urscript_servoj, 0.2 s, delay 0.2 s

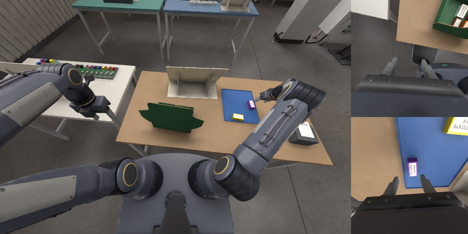R joints 34 54 -20 52 18 49 129, 557 -608 107, 32 -1 -95, 6 100 0, 59. L joints 5 -12 -1 117 -21 74 0, 291 311 330, 0 -1 -100, -1 -100 1, 65. Torso joints 579. Base. Head 0 60. Camera 40 3 776, 50 0 -87, 0 -100 0
servoj([0.5937, 0.9402, -0.3427, 0.8995, 0.3226, 0.8546, 2.2549]) # right
rq_move(118) # right
servoj([0.0850, -0.2118, -0.0180, 2.0499, -0.3638, 1.2870, -0.0085]) # left
rq_move(105) # left
set_torso([0.579])
set_base([0.000, 0.000, 0.0000])
set_head([0.0013, 1.0501])

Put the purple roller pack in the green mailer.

servoj([0.5932, 0.9383, -0.3427, 0.9018, 0.3225, 0.8535, 2.2546]) # right
servoj([0.0854, -0.2129, -0.0188, 2.0505, -0.3637, 1.2869, -0.0095]) # left
set_base([0.004, 0.020, 0.0001])
